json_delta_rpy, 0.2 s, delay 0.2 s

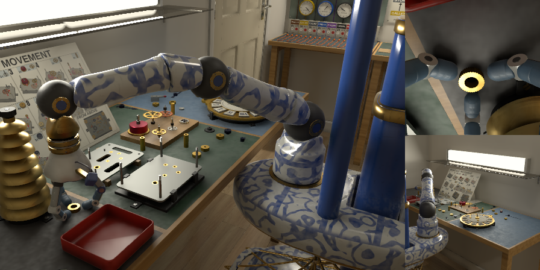R 414 517 780, 0 0 -100, 70 71 0, 34, tips 0 -25 133, 22 13 133, -22 12 132. Base. Camera -139 982 1269, 42 -81 -41, -88 -47 2

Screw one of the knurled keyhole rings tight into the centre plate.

{"arm": {"grip": 0.14, "thumb": {"thumb_x": 0.0, "thumb_y": 1.7, "thumb_z": 0.0}, "index": {"index_x": -3.2, "index_y": -0.7, "index_z": 0.0}, "middle": {"middle_x": 2.1, "middle_y": -1.1, "middle_z": 0.0}}}
